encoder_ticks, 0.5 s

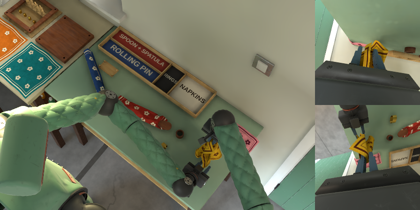R joints 92 65 -96 119 91 -81 54, 664 -325 273, 0 9 -100, 0 100 9, 10. L joints 58 -5 -99 93 3 -98 99, 629 -341 65, 82 0 -57, 1 100 0, 31. Torso joints 735. Base. Camera 16 -562 1809, 36 30 -88, 64 -77 0
3091,2789,953,3403,3082,1123,2658,10,2704,1991,926,3111,2078,937,3173,31,735,0,0,2048

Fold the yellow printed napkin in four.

3091,2789,953,3403,3083,1123,2658,0,2704,1992,926,3106,2074,944,3176,21,735,0,0,2048
